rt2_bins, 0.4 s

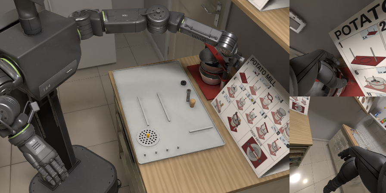R 403 -300 317, 0 0 -100, 100 0 0, 81, tips 13 -10 103, 18 89 104, 3 90 105, -11 90 102, -24 88 86. L 630 552 187, -1 0 -100, -19 -98 0, 42, tips 12 -12 105, 17 -67 106, 3 -67 105, -10 -69 102, -23 -69 92. Base. Camera 848 -521 1012, -38 60 -70, 84 54 0

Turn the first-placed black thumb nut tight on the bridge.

0 127 128 128 128 128 128 0 128 128 128 128 128 128 128 128 128 128 128 128 128 128 128 102 140 128 128 127 128 123 128 128 128 128 128 128 128 128 128 128 128 128 128 128 128 128 128 128
